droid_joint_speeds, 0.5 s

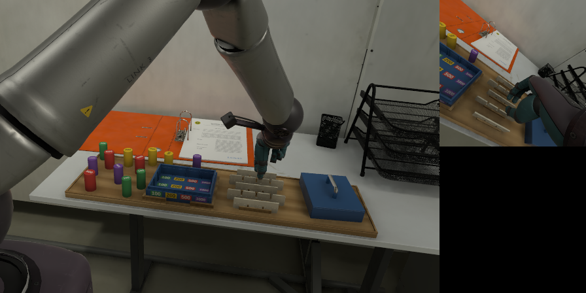R joints 53 51 9 83 -123 -23 90, 551 -387 108, 8 -1 -100, 99 -14 8, 13, tips 15 33 124, 23 61 126, 6 60 125, -10 40 66, -22 39 59. Torso joints 652. Base. Camera -205 -222 538, 90 -7 -44, -4 -100 8

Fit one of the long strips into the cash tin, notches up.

[-0.02, -0.02, -0.02, 0.00, 0.00, -0.02, 0.02, 0.87, 0.000, 0.000, 0.000, 0.000, 0.000, 0.000, 0.000, 0.000, 0.000, 0.000, 0.000, 0.000, 0.000, 0.000, 0.000, -0.036, 0.000, 0.000, 0.000]
